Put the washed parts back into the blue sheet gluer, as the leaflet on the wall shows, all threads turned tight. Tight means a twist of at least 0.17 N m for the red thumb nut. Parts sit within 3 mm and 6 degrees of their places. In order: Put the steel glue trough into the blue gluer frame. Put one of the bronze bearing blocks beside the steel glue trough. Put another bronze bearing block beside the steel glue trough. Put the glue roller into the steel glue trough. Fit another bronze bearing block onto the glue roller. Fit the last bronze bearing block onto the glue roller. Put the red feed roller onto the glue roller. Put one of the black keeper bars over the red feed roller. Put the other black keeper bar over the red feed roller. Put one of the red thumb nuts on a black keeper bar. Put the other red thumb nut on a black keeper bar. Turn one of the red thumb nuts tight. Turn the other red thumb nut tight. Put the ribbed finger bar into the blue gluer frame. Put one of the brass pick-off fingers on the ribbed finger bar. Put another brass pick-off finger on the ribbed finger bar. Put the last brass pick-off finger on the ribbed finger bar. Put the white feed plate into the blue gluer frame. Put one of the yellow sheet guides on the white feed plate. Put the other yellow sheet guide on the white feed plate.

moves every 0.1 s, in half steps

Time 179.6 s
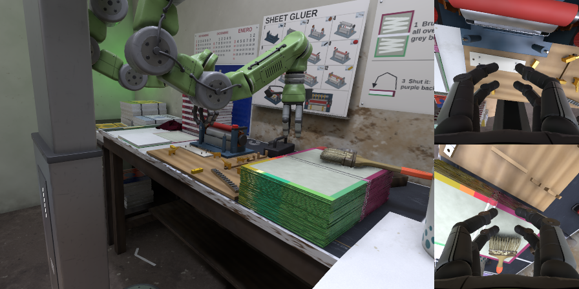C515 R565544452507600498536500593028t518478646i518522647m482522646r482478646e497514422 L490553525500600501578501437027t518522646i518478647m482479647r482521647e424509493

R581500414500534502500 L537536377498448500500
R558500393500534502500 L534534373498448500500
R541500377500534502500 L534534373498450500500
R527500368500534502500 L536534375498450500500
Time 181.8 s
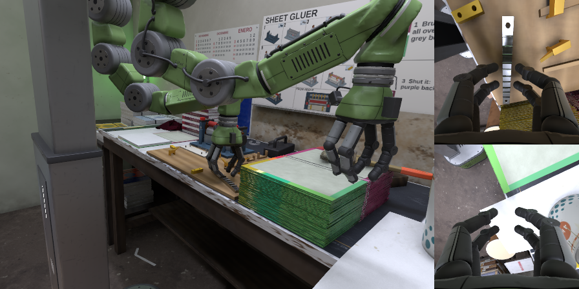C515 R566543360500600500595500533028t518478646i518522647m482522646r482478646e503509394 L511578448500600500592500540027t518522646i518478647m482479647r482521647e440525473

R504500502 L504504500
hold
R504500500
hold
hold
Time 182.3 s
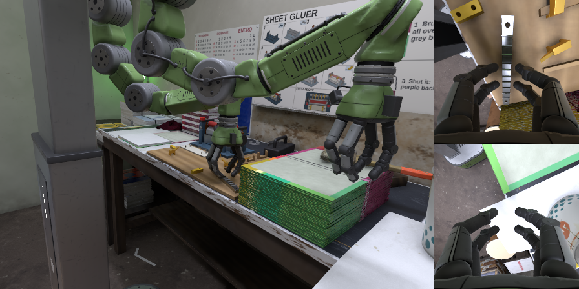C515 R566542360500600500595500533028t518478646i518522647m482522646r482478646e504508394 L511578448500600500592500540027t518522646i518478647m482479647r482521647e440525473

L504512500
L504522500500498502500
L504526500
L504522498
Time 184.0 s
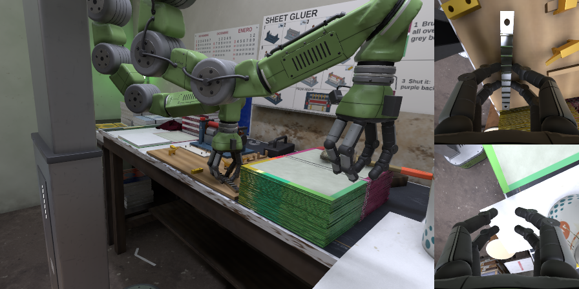C515 R566542360500600500595500533028t518478646i518522647m482522646r482478646e504508394 L511582447500600500591500541017t518516647i518483647m482484647r482516647e440526473

Lt500488495i500516493m500517493r500485493
Lt500482492i500525488m500525488r500476488
Lt500481491i500527486m500527486r500474487
Lt500482492i500526487r500475488
Lm500526487
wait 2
L504490500
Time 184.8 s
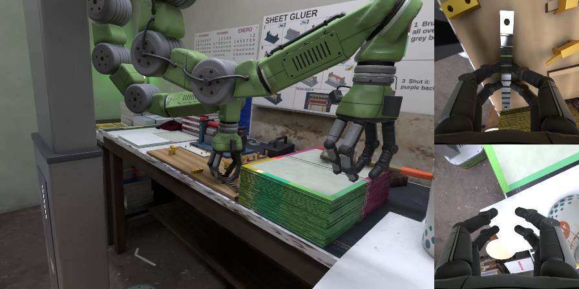C515 R566542360500600500595500533028t518478646i518522647m482522646r482478646e504508394 L511583447500600500591500541012t518513646i518485646m482486646r482514646e440526473

L504472500
L504444500
L504420500
L504406498500500502500
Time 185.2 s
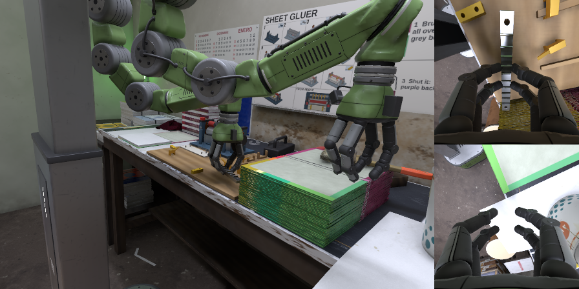C515 R566542361500600500595500533028t518478646i518522647m482522646r482478646e504508394 L511573448500600500591500541012t518513646i518485646m482486646r482514646e441523473

L504406498
L504412502500498502500
L506420513500492500500
L507442544500462500500
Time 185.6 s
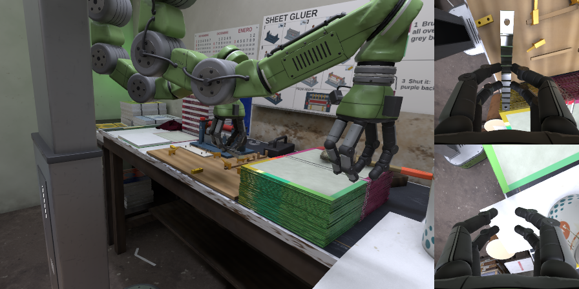C515 R566542360500600500595500533028t518478646i518522647m482522646r482478646e504508394 L511555448500600500590500543012t518513646i518485646m482486646r482514646e443516473

L508464574500430500500
L511480595502410500500
L512482605502404500500
L510484608502404502500
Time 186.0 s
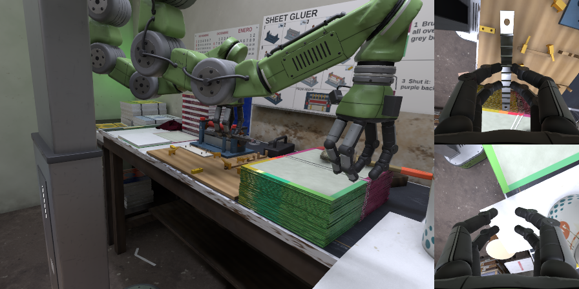C515 R566542361500600500595500533028t518478646i518522647m482522646r482478646e504508394 L512549466500600500553500585012t518513646i518485646m482486646r482514646e443515479

L512482607504402502500
L512484607504402502500
L512484605504404502500
L510482608504402502500
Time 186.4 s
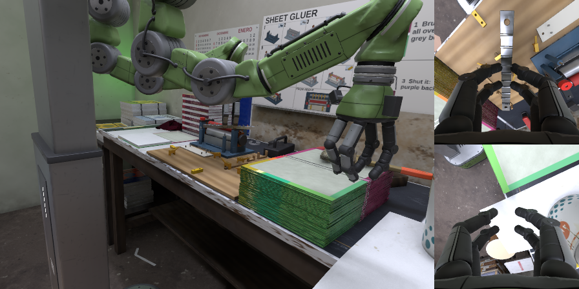C515 R566542360500600500595500533028t518478646i518522647m482522646r482478646e504508394 L514546488499600501487498599012t518513646i518485646m482486646r482514646e444510485

L512482609504402502500
L512488607504402502500
L512494607502404502500
L510498608502404502500
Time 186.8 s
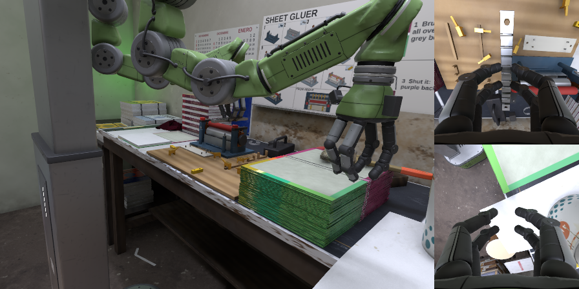C515 R566542361500600500595500533028t518478646i518522647m482522646r482478646e504508394 L516543510496600501427496568012t518513646i518485646m482486646r482514646e448506493

L510498608504402502500
L510500606504402502500
L510500608502402502500
L512500607502404502500
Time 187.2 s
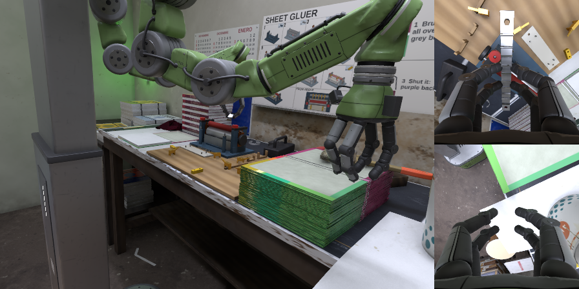C515 R566542361500600500595500533028t518478646i518522647m482522646r482478646e504508394 L517543533494600499400494505012t518513646i518485646m482486646r482514646e454504504

L512502607502404502500
L511510601502406500500
L508520592502414500500
L507540560502444500500
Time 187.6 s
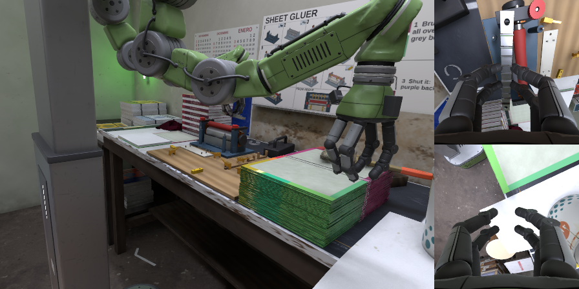C515 R566542361500600500595500533028t518478646i518522647m482522646r482478646e504508394 L519545554494600496418493443012t518513646i518485646m482486646r482514646e461505517

L505560526500476500500
L504572504
L504572498
L504558496502502498500
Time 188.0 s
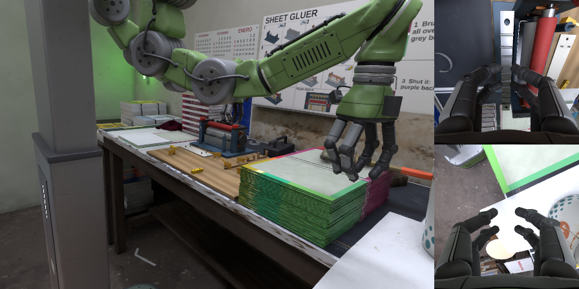C515 R566542361500600500595500533028t518478646i518522647m482522646r482478646e504508394 L519558558494600495425492434012t518513646i518485646m482486646r482514646e460510518

L504544496
L506522497
Le493482495
Le494480497
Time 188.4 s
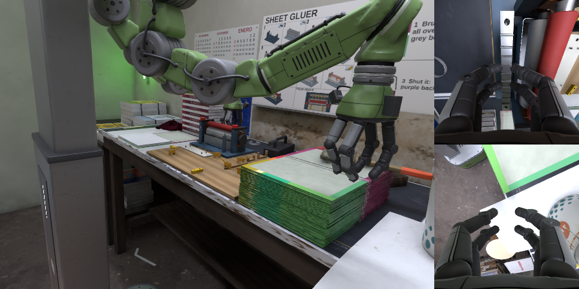C515 R566542361500600500595500533028t518478646i518522647m482522646r482478646e504508394 L519564557495600495425493435012t518513646i518485646m482486646r482514646e459512518

hold
Le494478497
L502500500
Le494476497
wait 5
L504506502
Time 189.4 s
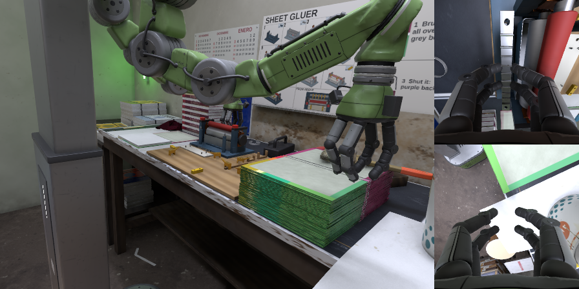C515 R566542361500600500595500533028t518478646i518522647m482522646r482478646e504508394 L519564557495600495425493435012t518513646i518485646m482486646r482514646e459512518

L504514502
L504518502498500502500
L504518502494500505500
L504518504493500509500
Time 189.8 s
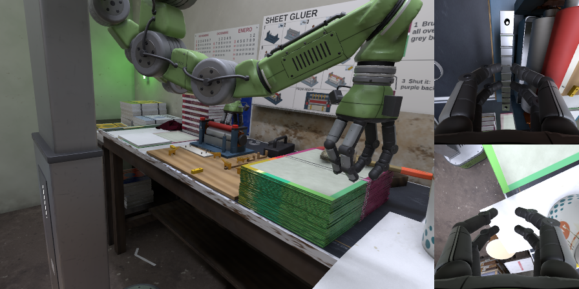C515 R566542361500600500595500533028t518478646i518522647m482522646r482478646e504508394 L519567558493600493425490435012t518513646i518485646m482486646r482514646e460511518

L504514502491500511500
L504510502
hold
hold
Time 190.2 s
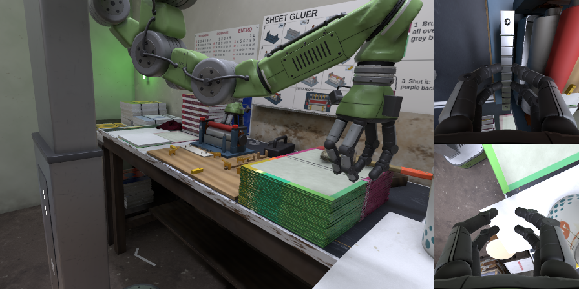C515 R566542360500600500595500533028t518478646i518522647m482522646r482478646e504508394 L519569558489599490425485435012t518514646i518486646m482486646r482514646e463507521

Lt500481491i500525489m500525488r500476489
L504502500t500486494i500519492m500520492r500481492
Lt500495498i500507498m500507498r500493498
Lt500501500i500499500m500499500r500501500
Lt500501500i500499500m500499500
Lt500501500i500498500m500498500r500501500
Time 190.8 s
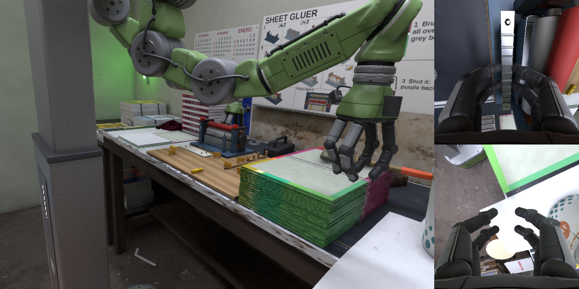C515 R566542360500600500595500533028t518478646i518522647m482522646r482478646e504508394 L519569558489599490425485435016t518516647i518484646m482484646r482516647e463507521

Lt500501500i500498500m500498500r500501500
Lt500501499r500501499
hold
Li500500499
Lt500501500
Li500499500
Li500499501m500499500r500500501
Lr500501501
L502498500t500501500m500500501
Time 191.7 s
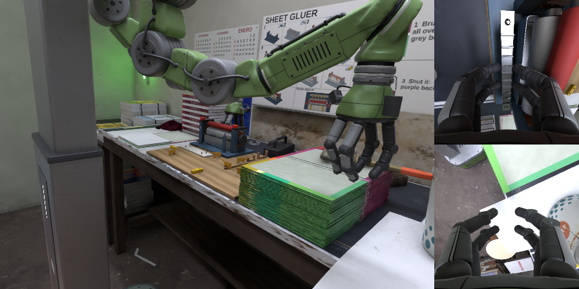C515 R566542360500600500595500533028t518478646i518522647m482522646r482478646e504508394 L519569558489599490425485435020t518518646i518481647m482482646r482518646e463507521

L502478500m500500501
L504452500m500501500
L504428498m500500499
L501418492502506502500
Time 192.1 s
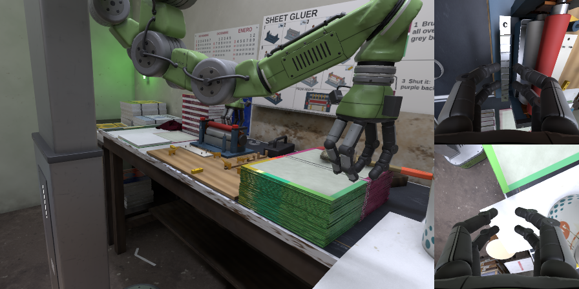C515 R566542361500600500595500533028t518478646i518522647m482522646r482478646e504508394 L519560557489599490425485435021t518518646i518481647m482483647r482518647e463507521

L497430472506530501500
L492452449510558503500
L483472421516586502500
L477478406520604502500
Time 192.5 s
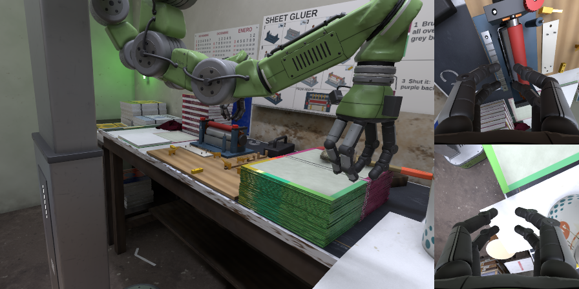C515 R566542361500600500595500533028t518478646i518522647m482522646r482478646e504508394 L517548549488599502407490465021t518519646i518481647m482482646r482518647e460507512

L473482398522614498500
L473484400521616492500
L471500403519614488500
L473518406515612486500
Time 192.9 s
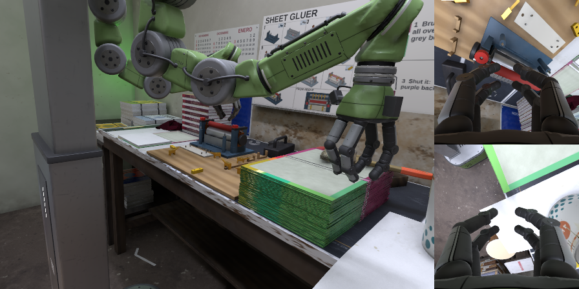C515 R566542360500600500595500533028t518478646i518522647m482522646r482478646e504508394 L512545529505597522409495541021t518519646i518481647m482482646r482518647e443517495

L476540416511602487500
L480558430506588485500
L486572445503566488500
L490580461501546492500
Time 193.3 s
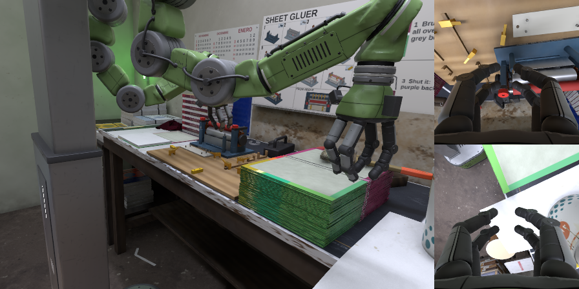C515 R566542361500600500595500533028t518478646i518522647m482522646r482478646e504508394 L507555514528594517450499587021t518519646i518481647m482482646r482518647e423529488

L496582478500526496500
L501578492
L502562500
L502546500
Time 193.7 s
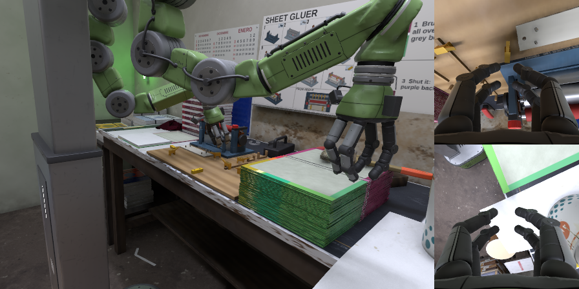C515 R566542361500600500595500533028t518478646i518522647m482522646r482478646e504508394 L507570511531594514460500592021t518519646i518481647m482482646r482518647e416533486

L502526500
hold
hold
hold
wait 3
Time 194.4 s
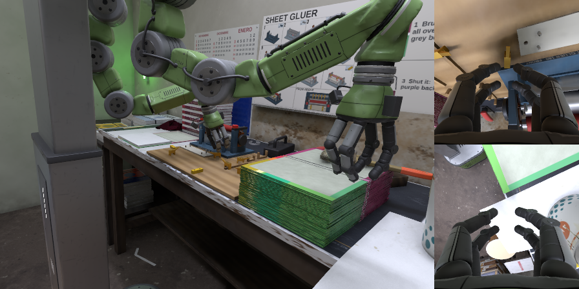C515 R566542360500600500595500533028t518478646i518522647m482522646r482478646e504508394 L507573511531594514460500592021t518519646i518481647m482482646r482518647e415533486

L502512502
L502524502500502500500
L504528502
L504524500
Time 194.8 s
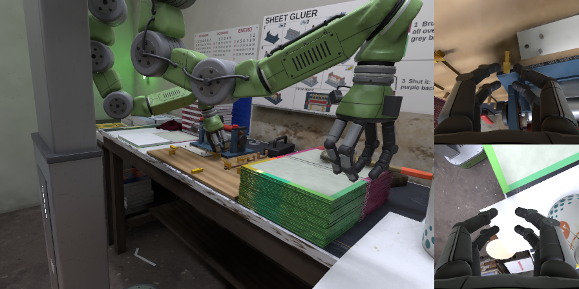C515 R566542360500600500595500533028t518478646i518522647m482522646r482478646e504508394 L507577511531594514461500592021t518519646i518481647m482482646r482518647e414533486

L504516500
L502508500
hold
hold
Lt500496501i500505500m500504501r500495500
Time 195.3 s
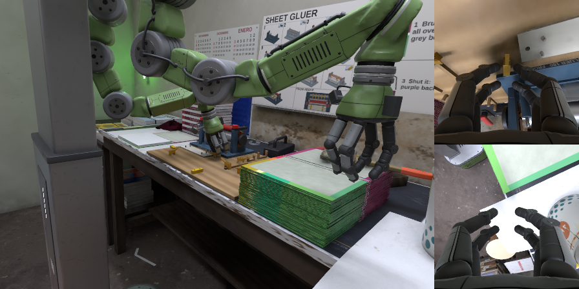C515 R566542360500600500595500533028t518478646i518522647m482522646r482478646e504508394 L507579511532594514461500592021t518518646i518482647m482482646r482518647e414534486

hold
Lt500496500i500506500m500505500r500495500
Lt500494500i500506500m500506500r500495500
Lt500496498i500504498m500505498r500496498
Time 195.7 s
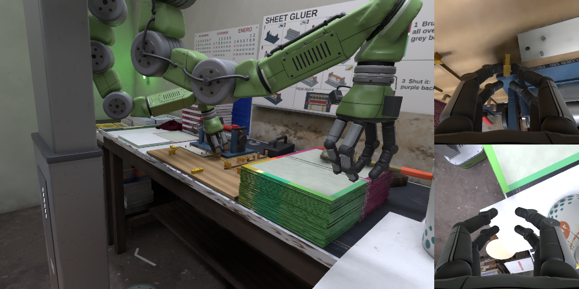C515 R566542360500600500595500533028t518478646i518522647m482522646r482478646e504508394 L507579511532594514461500592010t518513647i518487647m482488647r482512647e414534486

Lt500493497i500510495m500511495r500490495
Lt500489494i500518491m500516492r500484492
Lt500487494i500519491m500516492r500484492
Lr500487495
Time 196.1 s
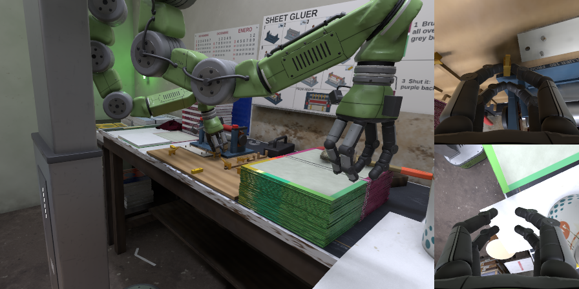C515 R566542361500600500595500533028t518478646i518522647m482522646r482478646e504508394 L507579511532594514461500592007t518511646i518489646m482495643r482506644e414534486

Lt500488495
hold
Lm500512494r500488494
hold
R508504513500490500500t500504500i500496500m500496500r500504500 L502492500
R514506537500472500500t500505499i500491498m500492498r500509498e492488517 L502478500e498500500
